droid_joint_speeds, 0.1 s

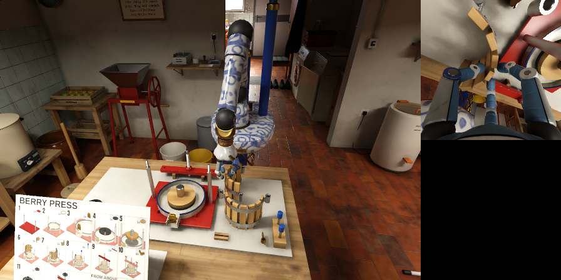R joints -10 25 -14 125 11 31 78, 430 -16 922, 0 0 -100, -1 -100 0, 27, tips 0 -21 146, 18 11 146, -19 11 146. Torso joints 580. Base. Camera 1187 55 1545, -84 -14 -52, -15 99 -3

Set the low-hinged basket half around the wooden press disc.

[0.00, 0.00, 0.00, 0.00, 0.00, 0.00, 0.00, 0.85, 0.000, 0.015, 0.001, -0.010, -0.005, 0.002, 0.012, -0.005, -0.001, 0.000, 0.000, 0.000, 0.00]
